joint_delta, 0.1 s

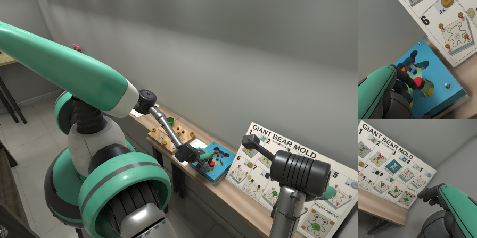R joints 2 66 46 128 78 -106 20, 339 -401 369, 0 0 -100, 100 0 0, 96, tips 15 -12 123, 21 106 124, 4 106 125, -13 107 122, -28 104 102. L joints 72 21 -102 110 25 -91 106, 415 -14 49, 9 4 -100, -98 -16 -9, 31, tips 15 -15 124, 14 -77 126, 7 -45 63, -10 -43 56, -22 -42 51. Torso joints 348. Base. Camera -12 -479 810, 42 68 -60, 83 -55 -3

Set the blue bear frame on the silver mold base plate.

R500499501501500500500500 L495496490493487504509485t503471493i504530492m500500500r500501501l500500500 B500500500
